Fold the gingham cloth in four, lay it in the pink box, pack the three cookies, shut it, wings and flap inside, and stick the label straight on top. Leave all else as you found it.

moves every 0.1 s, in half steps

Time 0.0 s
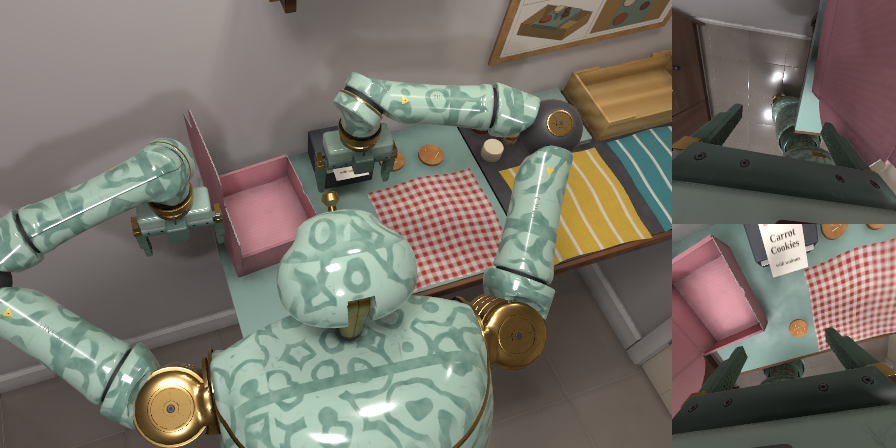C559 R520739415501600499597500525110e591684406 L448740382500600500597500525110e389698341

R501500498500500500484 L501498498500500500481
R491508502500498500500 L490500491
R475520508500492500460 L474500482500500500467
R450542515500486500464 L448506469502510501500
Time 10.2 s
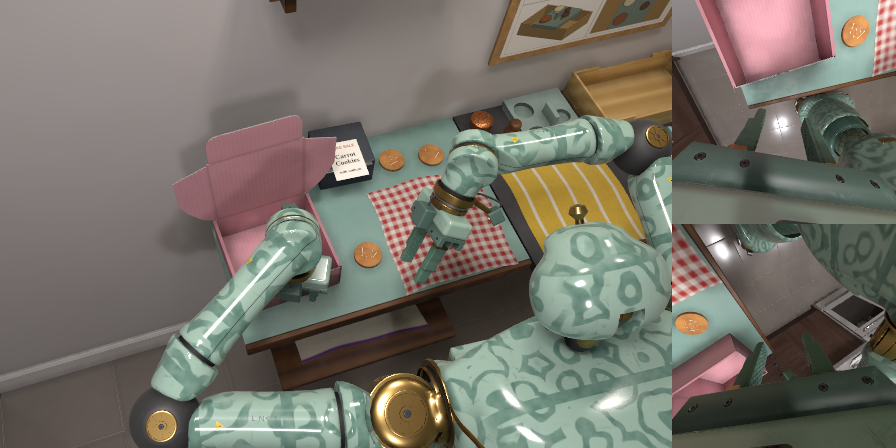C559 R544738370464577448526454415050e635698411 L496747364501600510599500488050e456714301

R459422468437534524500e529510508
R457412482433540523500e531514509
R456406502430546520500e533518509
R458406526427550515500e531518509
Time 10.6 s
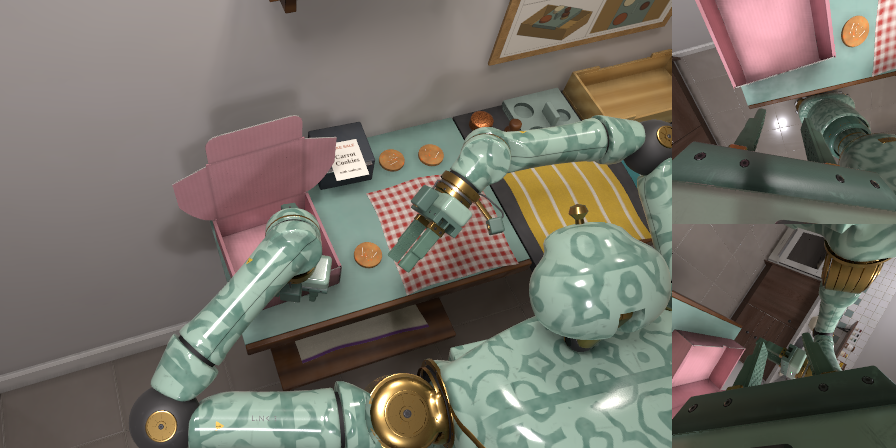C559 R535721366437541434514423438050e641701413 L496747364501600510599500488050e456714301

R460408553424556512500e533516507
R466418578421560507500e538516506
R472434600420562503500e536518506
R481458619420566497500e532520505
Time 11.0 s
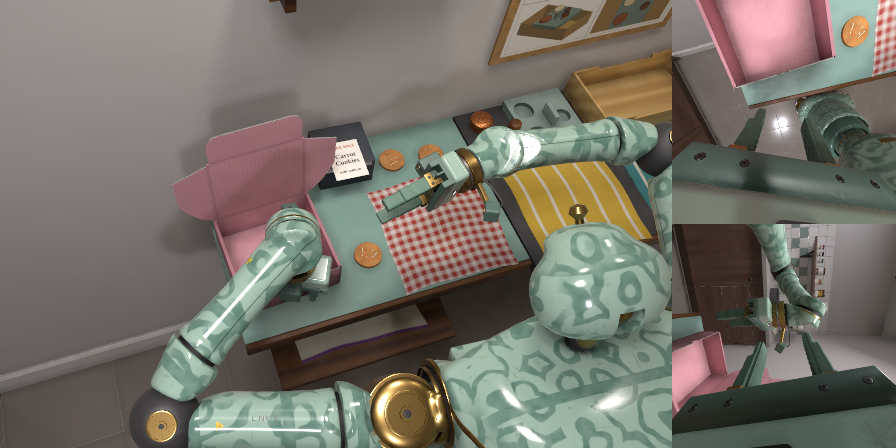C559 R527704381411506454501401486050e648703414 L496747364501600510599500488050e456714301

R494484635419568492500
R509510639418568488500e537514502
R524542637420568482500e535516501
R540572632424566475500e533518501
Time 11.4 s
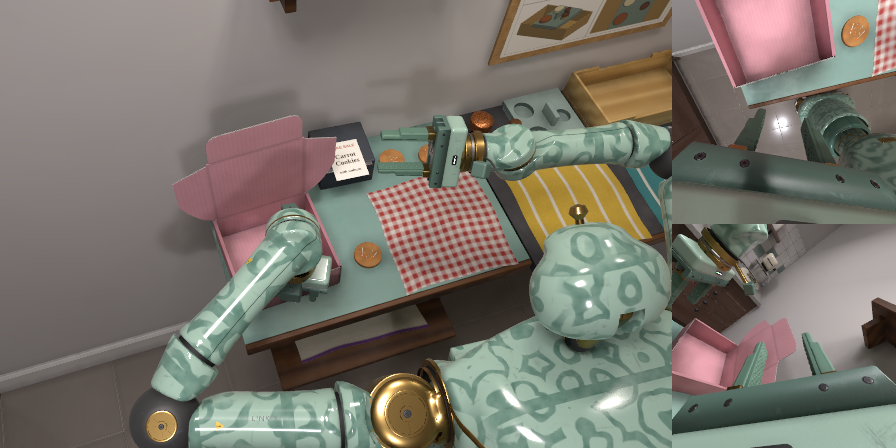C559 R528706410400502501499410543050e656706414 L496747364501600510599500488050e456714301

R557590617427564470500e534514499
R571608596430562466500e532512498
R584618573433558463500e534510497
R594624549436554460500e532510496
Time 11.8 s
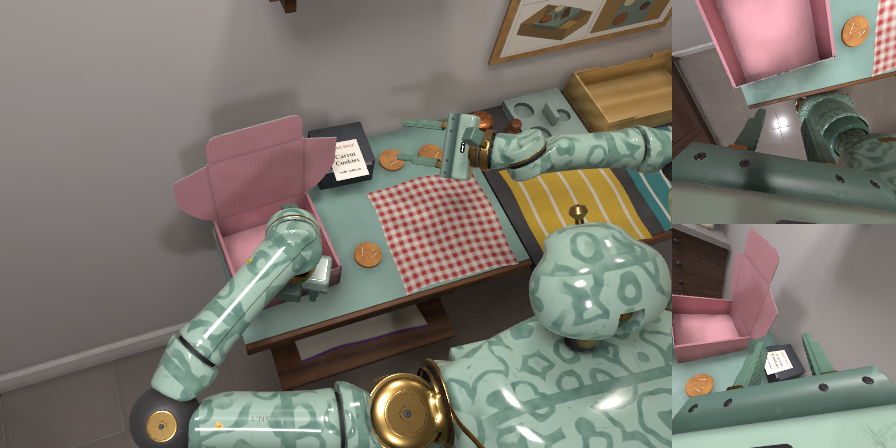C559 R540724429410529532507437577050e663710414 L496747364501600510599500488050e456714301

R603620526441548457500e528508495
R609616505444542453500e528508495
R610606487451538453500e524506496
R609592472455532454500e522506496
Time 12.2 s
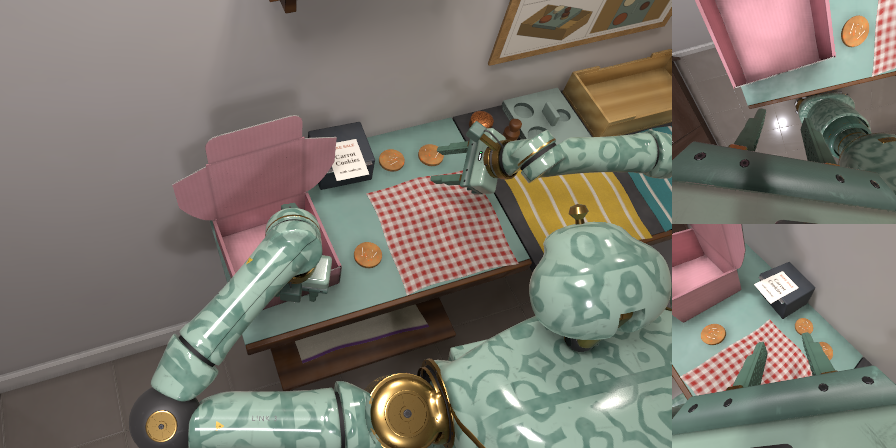C559 R564751433442572537523471593050e669712413 L496747364501600510599500488050e456714301

R606576463458526455500e520506495
R601562457462520458500e518504495
R593552455467516462500e518504495
R585542455470514465500e516506496
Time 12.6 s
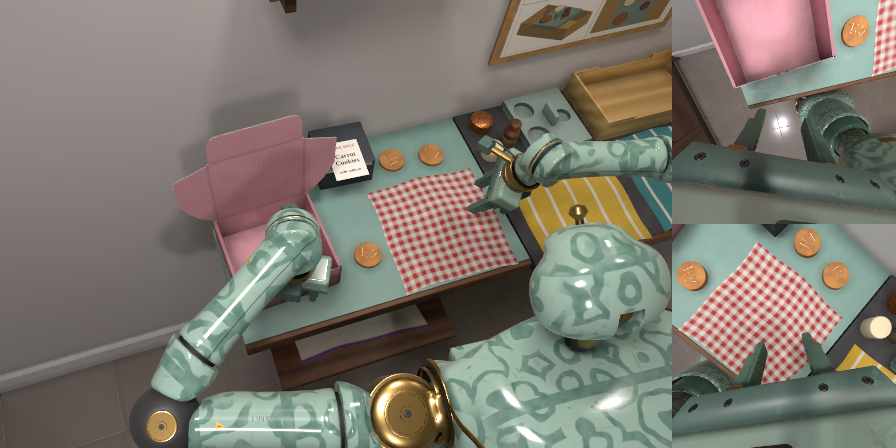C559 R586765424471593521532489594050e674713412 L496747364501600510599500488050e456714301

R576530459474510468500e509504496
R566520462477506471500e509504496
R557514468482504476500e509502496
R545510473485502479500e509502498
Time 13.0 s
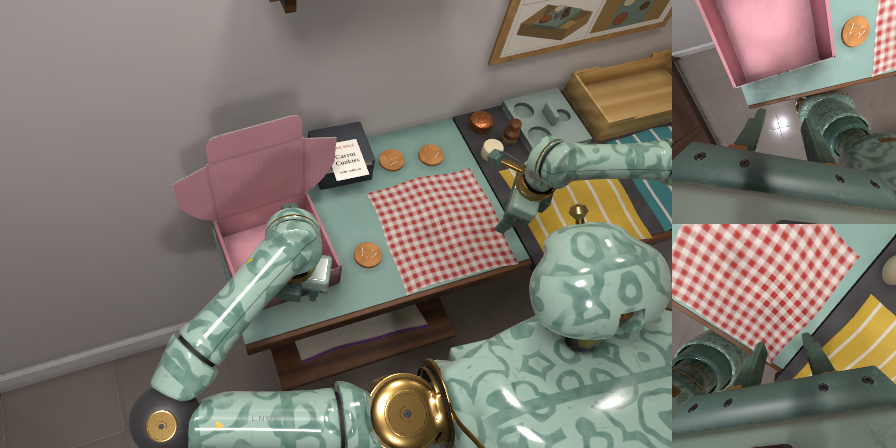C559 R600769417491599507536497593050e677714411 L496747364501600510599500488050e456714301

R535506479488500484500e504502499
R525502484492500490500e502500499
R516502488496500493500e504500499
hold
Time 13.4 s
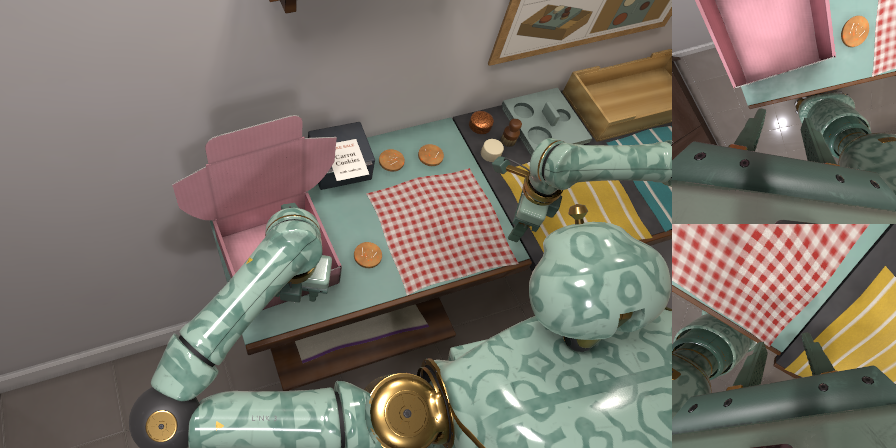C559 R605771413499600501536500593050e678715410 L496747364501600510599500488050e456714301

hold
hold
R498504508 L506502508500508500500
R494508515 L512508518499520502500
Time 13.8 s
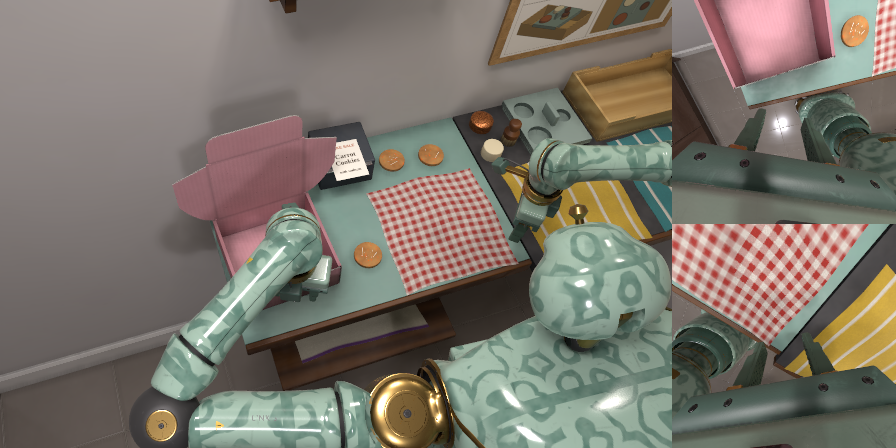C559 R605771414500600500536500593050e678715411 L496747364501600510599500486050e456714302

R488518528 L522516533498536501500
R483526539 L529522545495548503500
R479530546500498500500 L535526553497556503500
R479528544500494500500 L536526556497560503500
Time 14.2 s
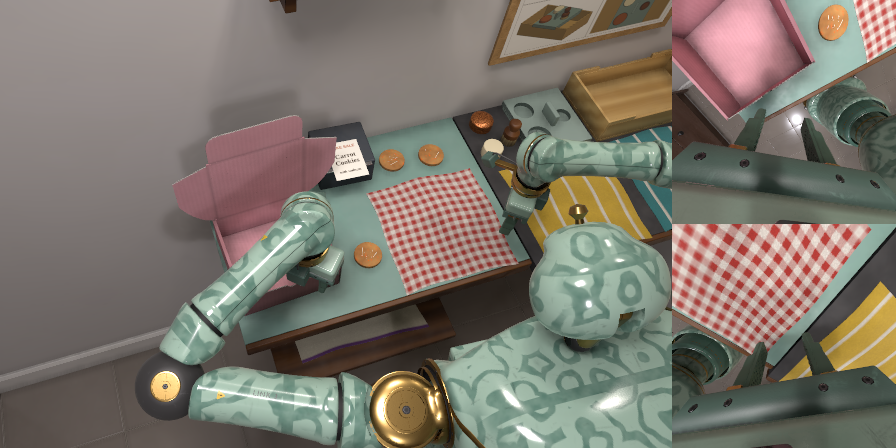C559 R602776421500600500535500594050e674719412 L502752373501600506590502456050e456714315

R484522537500488500500 L540528559497562503500
R489516526502484501500 L545532562497562503500
R491508518502478501500 L556538569498558501500
R492504512502472501500 L565544574498552501500
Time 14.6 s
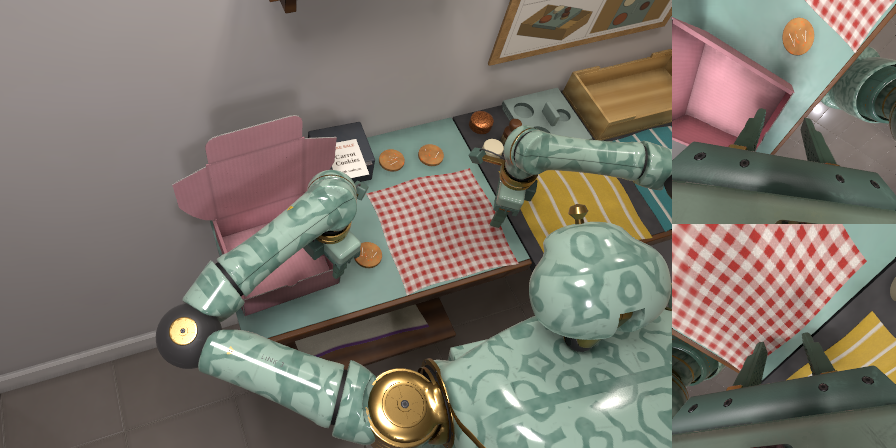C559 R599780427501600500524500597050e670723413 L511759387502600502562501421050e460717334

R493502510500464500500 L573548574498544501500
R495504511500460500500 L578552571499534502500
R495504511500458500500 L583554569501524502500
R493502509500458500500 L584554565502516501500
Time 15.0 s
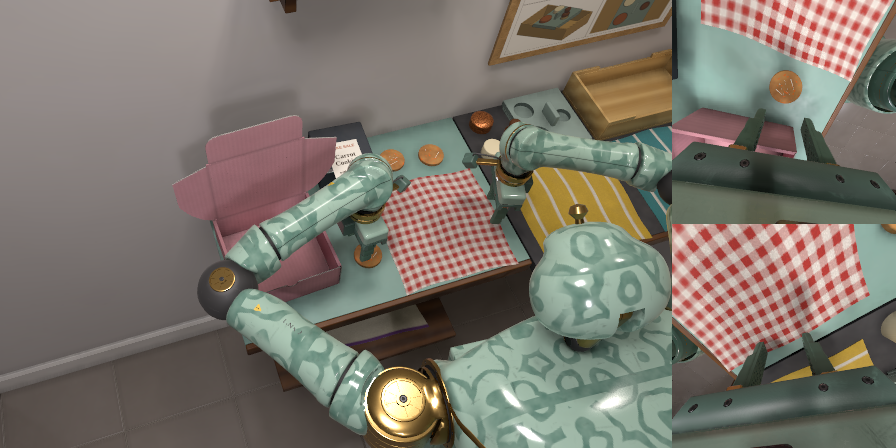C559 R598781430500600499496501600050e668725413 L527770402500600500539500408050e472724355

R494502507500462500500 L580552562500512500500
R496502507502468501500 L575548558500510500500
R496500505502478501500 L559536543502508501500
R499500502500486500500 L538524527502506499500
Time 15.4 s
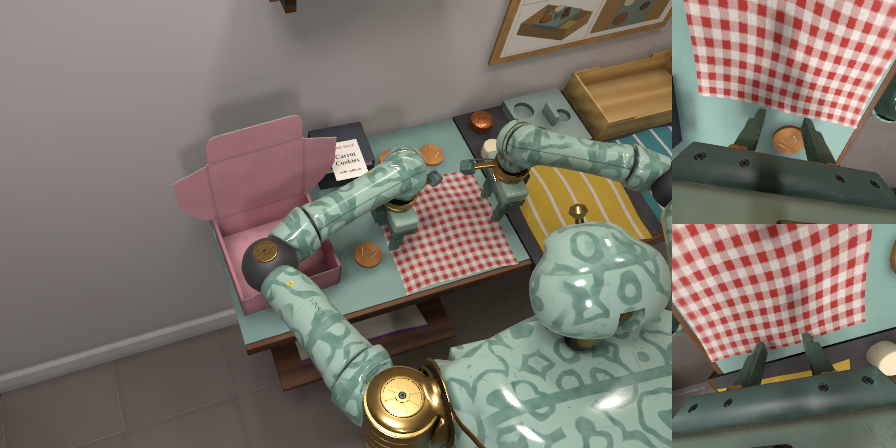C559 R597781432500600500473500596050e667728413 L543780414500600499531499405050e486731368

L517510513
R500500500
hold
hold
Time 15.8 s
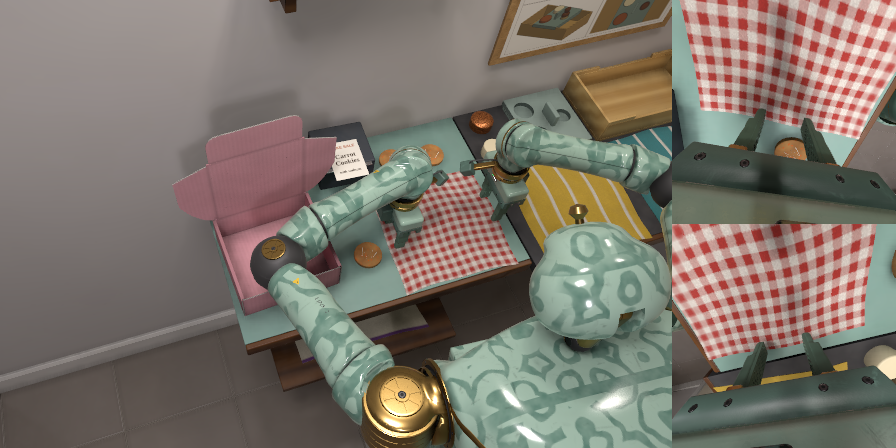C559 R597782432500600499470501595050e666728413 L545782415500600500530500405050e488732369

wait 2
R501498498
R501496498
L501498498
R501498498
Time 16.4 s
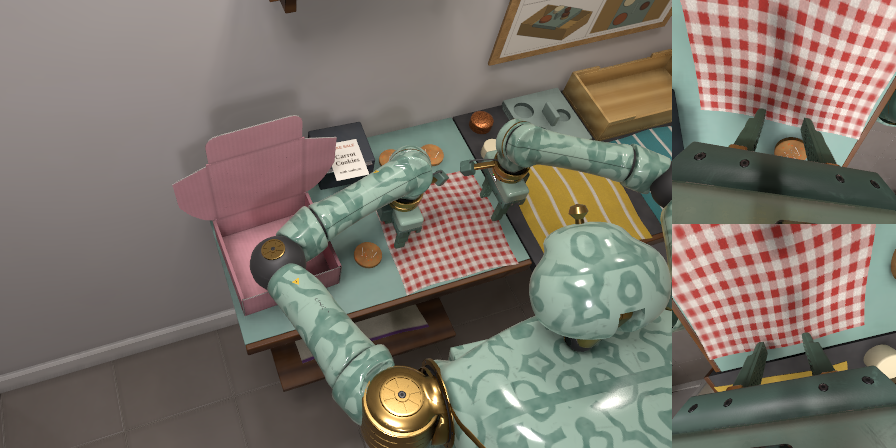C559 R597781432500600499470501596050e666728413 L545781415501600500530500405050e488732369

hold
L500498500
R499506496 L501504498
R497518489502502501500 L501516496501504502500
R497528487 L501526496
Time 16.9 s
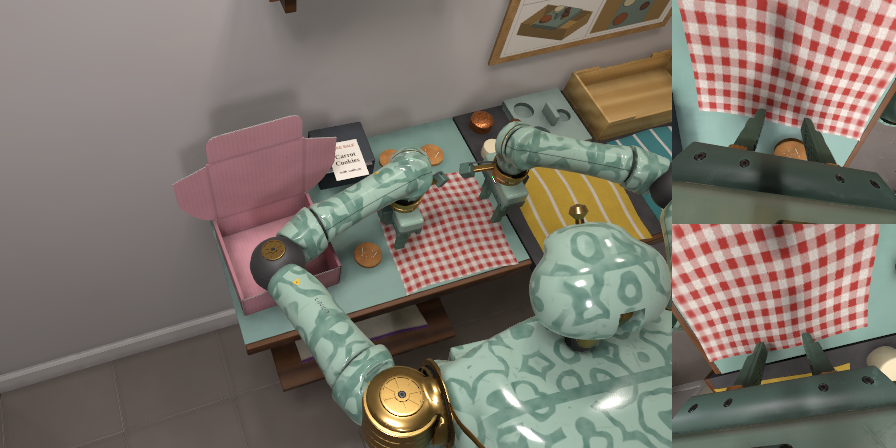C559 R596783431500600500471500596050e667729413 L545783415500600500529500404050e488733369

R500528494 L502526499
R502522499 L504522501
R504514501 L504518499
R504514501 L504516501
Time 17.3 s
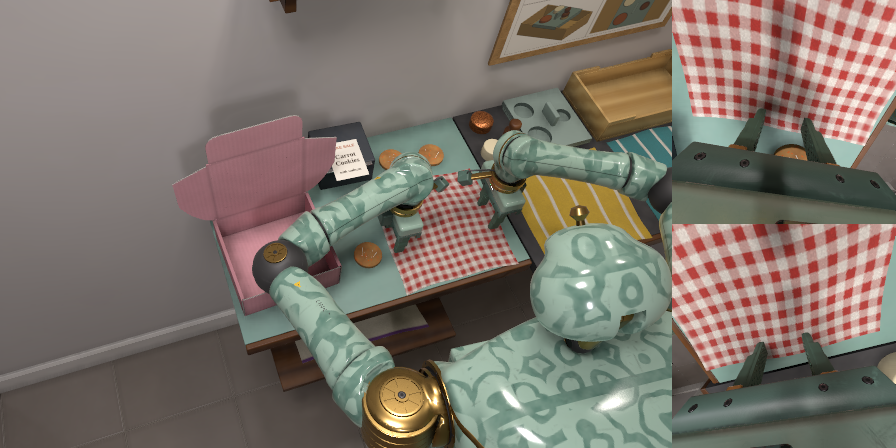C559 R596787430500600500471500596049e667731413 L545786415499600500528500404050e489735369

R506512502 L504512501
R508510502500500500488 L506510502500500500490
L506508502500500500490
R505508504502500501490 L506508502500500500490
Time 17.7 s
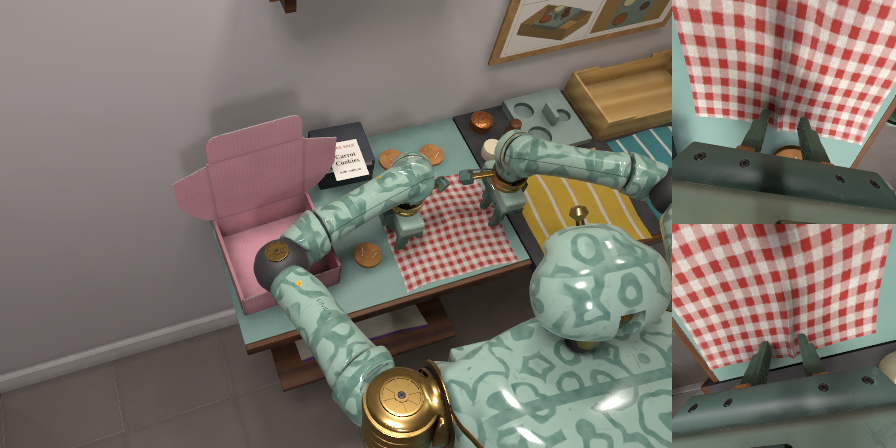C559 R597787430500600499472501596037e667731413 L546786415499600500529500404040e490735370

R505508504502500501490 L506506502501500498490
R505508504502500501490 L506506502500500500490
R506506502502500501490 L504506501500500500490
R506508502500500500490 L504506501500500500490
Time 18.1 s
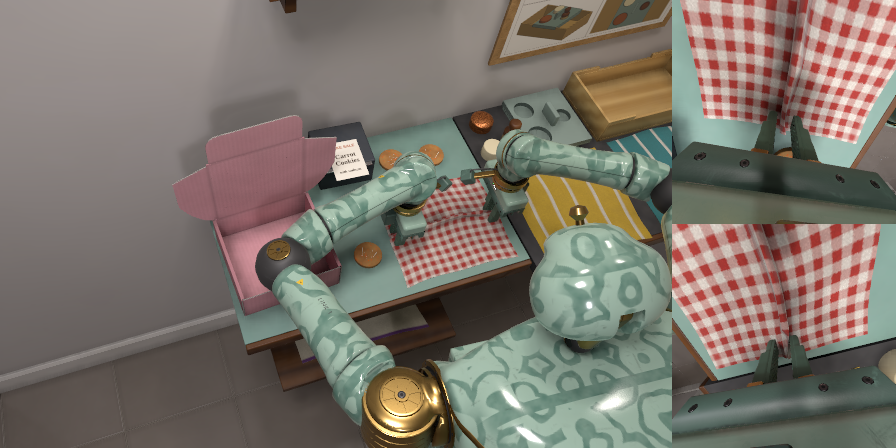C559 R598787430500600500472500596018e668731413 L547786415499600500529500404020e490735370

R504508501500500500491 L504508501500500500490
R506508502501500498491 L504508501500500500493
R506508502500500500491 L504506501500500500495
L504506501
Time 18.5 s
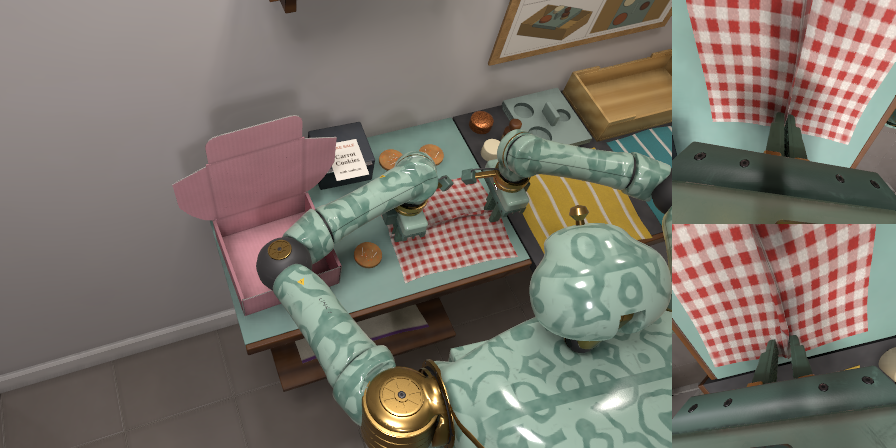C559 R598787430500600500472500596018e669731413 L547786416499600500529500404003e491734370

R504508501
R504508501502500499495
hold
R502508501500500500500
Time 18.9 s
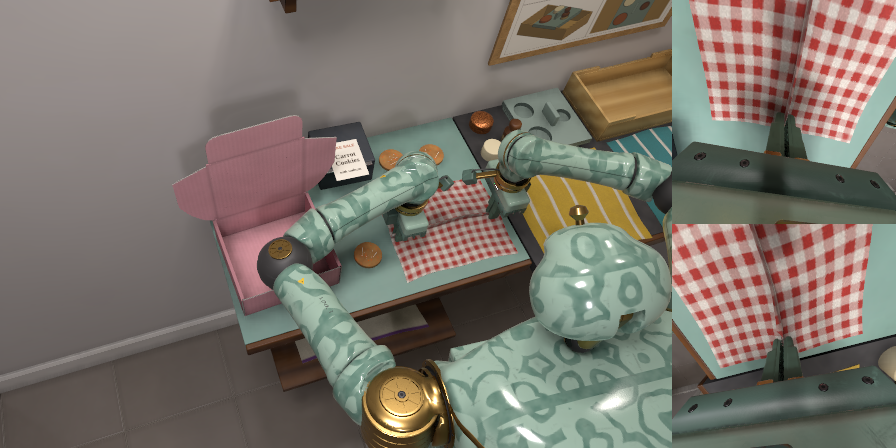C559 R599787431500600501472499596002e669731412 L548786416499600500529501404003e491734371

hold
hold
R499492510504500501490 L496492507504500501500
R495472519508500502500 L493472517508500502500
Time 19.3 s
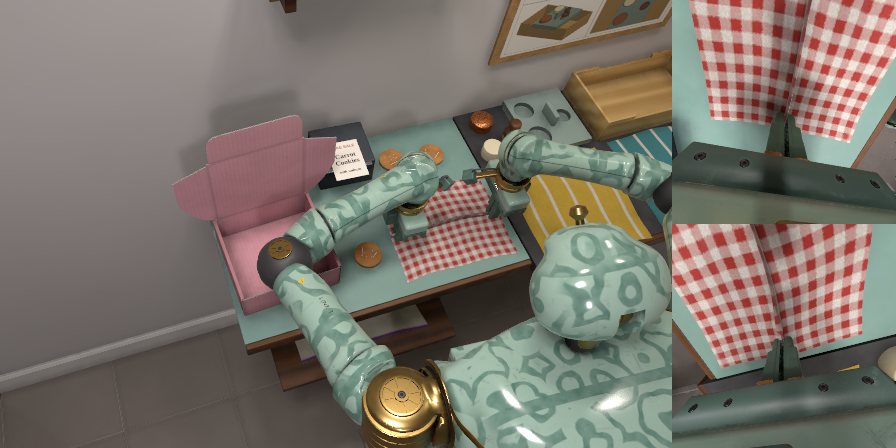C559 R599787431500600501472499596002e669731412 L547785416499600501529501404002e491734371

R487438532515500504500 L485438531515500504500
R483410539519500505500 L481412538519500505500
R481400540521500506500 L478402542521500506500
R484402537519500505500 L481402538519500505500
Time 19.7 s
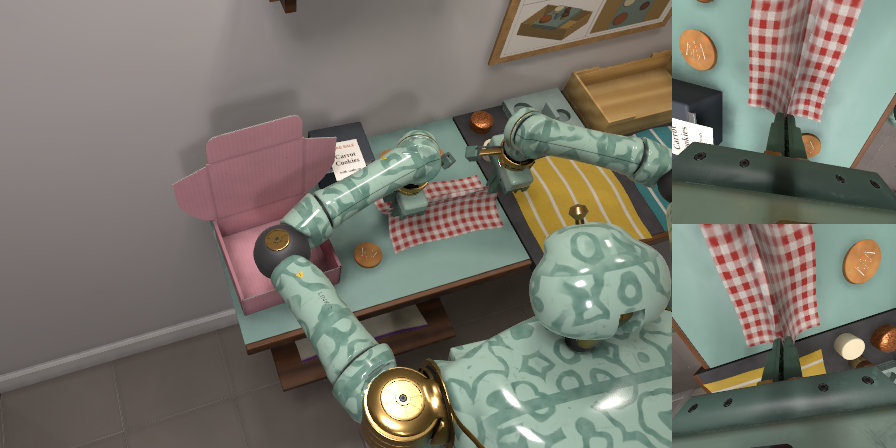C559 R596773438496599512472488595002e667722414 L545772423496599512528512405002e490725371

R490410520515500504500 L488410522513500504500
R498422501 L496422501508500502500
R504450485 L502450486
R507482475501500498500 L507482475
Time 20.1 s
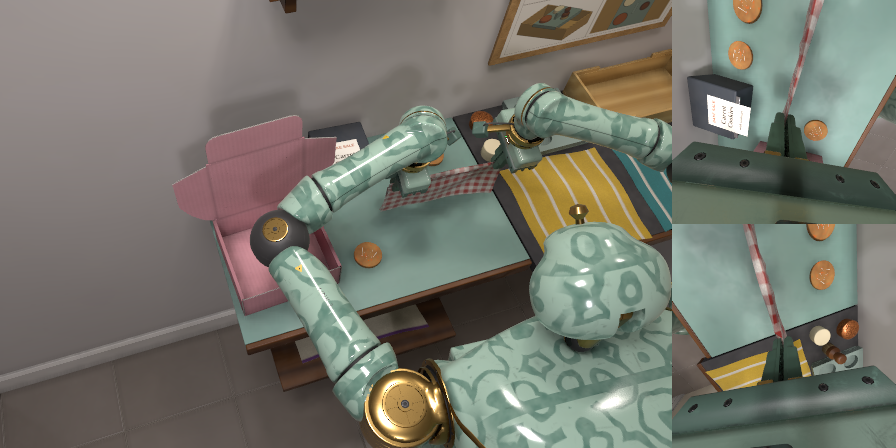C559 R594755441494598520472479594002e667713413 L543753426494598521528521406002e489714371

R512518464 L511516461e490510493
R515542452 L514540450
R517564438 L517562438
R521576431 L519576431
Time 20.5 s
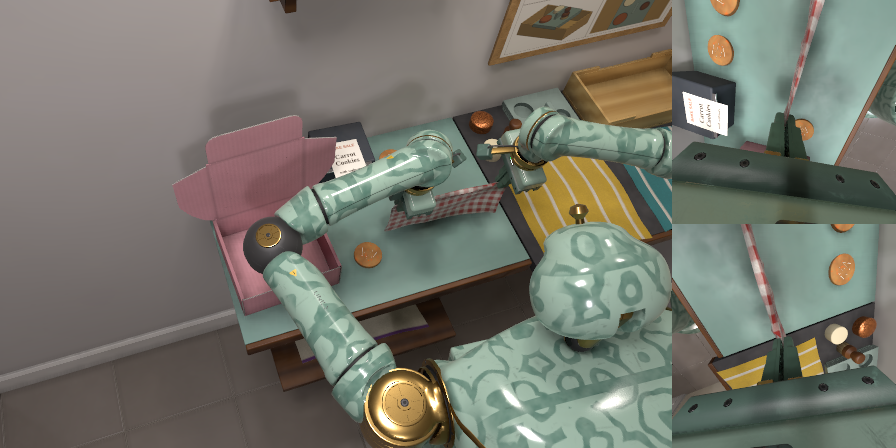C559 R597762431494598521472479594002e672716412 L545761416494598521528522406002e486718369

R523582425 L521582425
R523580425e523552492 L521580425
R519572431 L520572429
R517560438 L518558436
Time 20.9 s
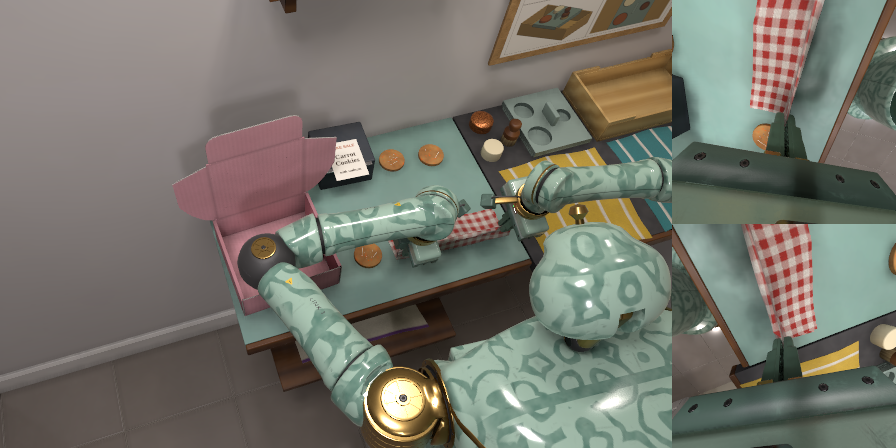C559 R601779416494598521472479594002e677726411 L550777401494598521528522406002e484727367

R516544450 L514542450
R512530464500500500514 L510530463498500499514
R506516479 L506516477e502516499
R503506488 L504506487
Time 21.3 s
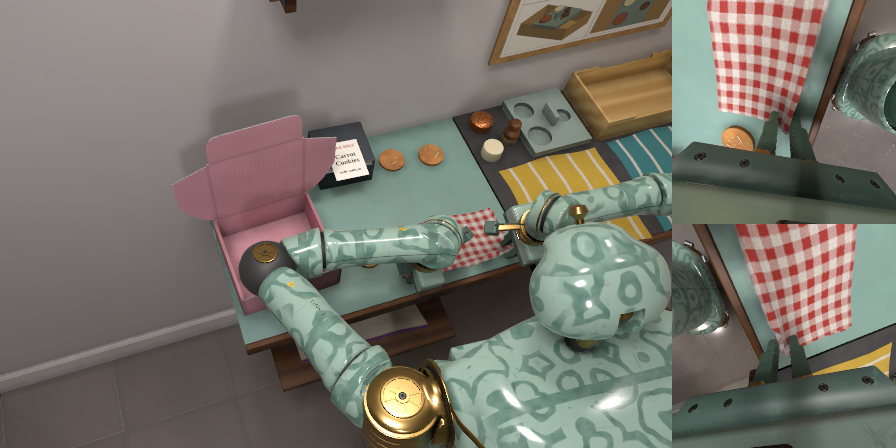C559 R604786408494598521472479594016e678730410 L552784393494598520528521406016e484731366

R503500488 L503500488
R504498485 L504498487
R506498477 L506496477
R509496469498500499500 L509494469
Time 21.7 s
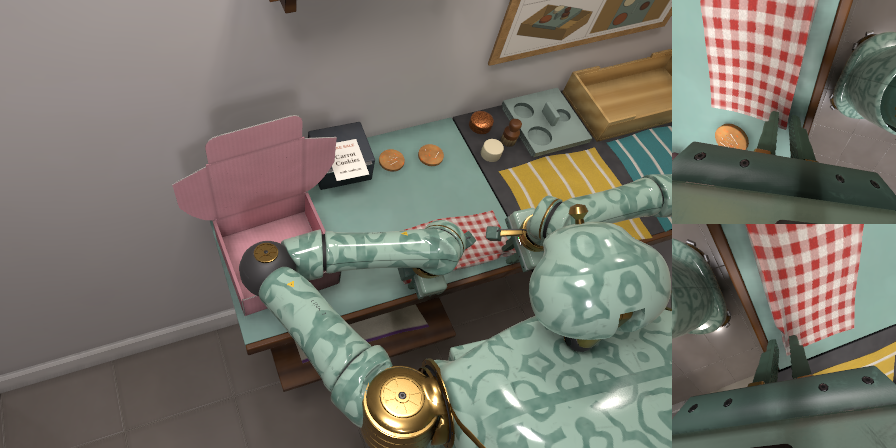C559 R605786405494598521472479594016e678730410 L553784389494598520528521406016e484731366

R507482473496500499500 L507480473496500499500
R507464483492500498507 L507464483492500498500
R508446500487498496500 L505454495488494497500
R515436514483498495524 L507456504488486497505
